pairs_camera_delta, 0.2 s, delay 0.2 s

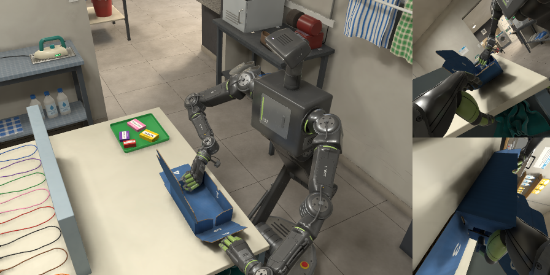R -106 211 1637, -83 55 10, 28 57 -77, 0, tips 15 35 107, 20 49 106, 6 46 62, -10 43 56, -22 42 51. L 103 408 1347, -24 39 89, 39 88 -28, 79, tips 15 1 124, 21 -95 126, 4 -93 125, -12 -92 122, -27 -95 107. Base. Camera 1180, 0 -80 -60

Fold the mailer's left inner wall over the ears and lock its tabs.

R: position x=+0 y=+4 z=+5 rotation rx=-0.1 ry=-0.3 rz=+1.3 thumb thumb_x=+1 thumb_y=+17 thumb_z=-11 index index_x=+2 index_y=-12 index_z=-8 middle middle_x=+0 middle_y=-1 middle_z=+1 ring ring_x=+0 ring_y=+0 ring_z=+0 little little_x=+1 little_y=+0 little_z=+0 | L: position x=-27 y=-52 z=+24 rotation rx=+11.9 ry=-3.5 rz=+4.8 grip=-16 thumb thumb_x=+0 thumb_y=-8 thumb_z=+0 index index_x=+0 index_y=+10 index_z=+0 middle middle_x=+0 middle_y=+8 middle_z=+0 ring ring_x=+0 ring_y=+7 ring_z=+0 little little_x=+0 little_y=+8 little_z=+2 | base forward=+0 left=+0 turn_left=+0.0
